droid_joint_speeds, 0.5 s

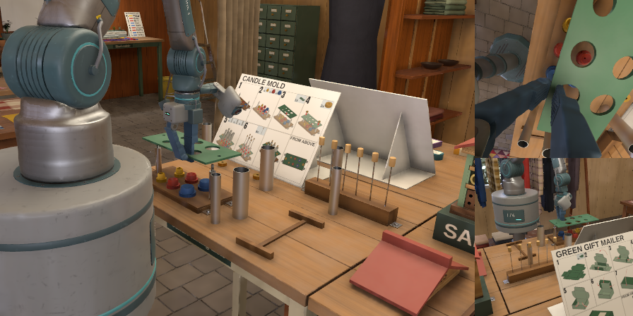R joints -49 36 125 0 19 115, 314 323 122, 0 -1 -100, 91 41 -1, 8. Torso joints 283. Base. Camera 60 -791 522, 31 89 -33, 95 -32 3

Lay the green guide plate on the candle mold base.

[-0.02, -0.03, 0.09, 0.02, -0.08, 0.02, 1.00, 0.000, 0.000, 0.000, 0.000]
